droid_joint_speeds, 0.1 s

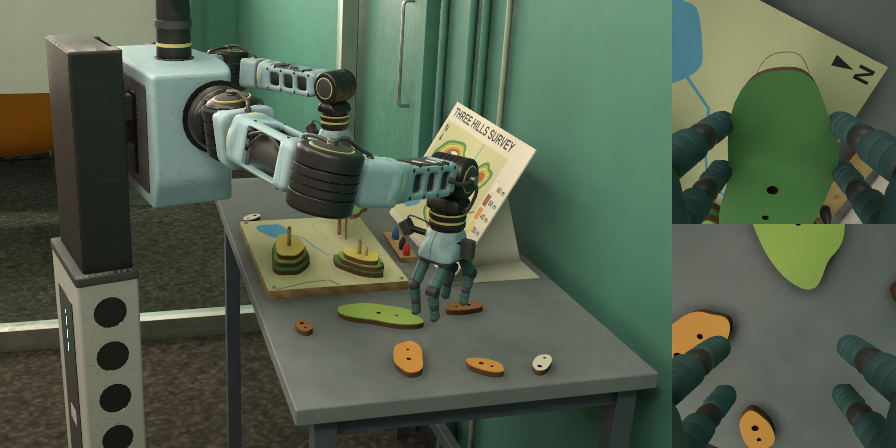R joints 97 92 -109 118 85 -79 5, 369 -400 891, 0 2 -100, 93 36 0, 66, tips 19 -41 131, 19 41 131, -19 41 131, -19 -41 131. L joints 82 39 -85 110 84 -91 -100, 431 111 931, 0 0 -100, 98 18 0, 57, tips 19 34 130, 19 -38 131, -19 -44 131, -19 41 131. Torso joints 688. Base. Camera -439 -1538 1521, 44 83 -34, 89 -46 3

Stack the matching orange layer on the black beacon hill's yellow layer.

[-0.11, 0.04, 0.07, -0.72, 0.12, 0.10, -1.20, 0.41, 0.000, 0.000, 0.000, 0.000, 0.000, 0.000, 0.000, 0.000, 0.000, 0.000, 0.000, 0.000, 0.01, 0.00, 0.01, 0.00, 0.01, -0.01, 0.00, 0.62, 0.000, 0.000, 0.000, 0.000, 0.000, 0.000, 0.000, 0.000, 0.000, 0.000, 0.000, 0.000, -0.004, 0.000, 0.000, 0.00]
